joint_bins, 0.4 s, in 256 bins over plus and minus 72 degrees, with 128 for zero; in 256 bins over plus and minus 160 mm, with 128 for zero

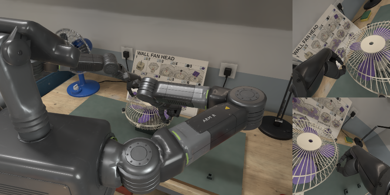R joints 103 52 -102 130 60 -103 116, 411 -249 147, 3 -3 -100, 74 -67 4, 5, tips 15 32 125, 16 60 125, 7 44 66, -10 41 58, -22 41 52. L joints 103 11 -109 75 90 -41 26, 574 -67 146, 3 -3 -100, -74 67 -5, 5, tips 15 -33 124, 16 -61 126, 7 -44 64, -10 -40 58, -22 -40 53. Torso joints 346. Base. Camera -286 -301 714, 82 17 -55, 20 -98 -1

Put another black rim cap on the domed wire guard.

140 125 134 127 142 125 119 31 128 125 128 127 131 128 128 126 132 128 126 130 128 128 131 132 136 132 132 135 123 119 31 128 131 128 127 125 128 128 130 133 128 128 133 129 130 131 129 128 128 128
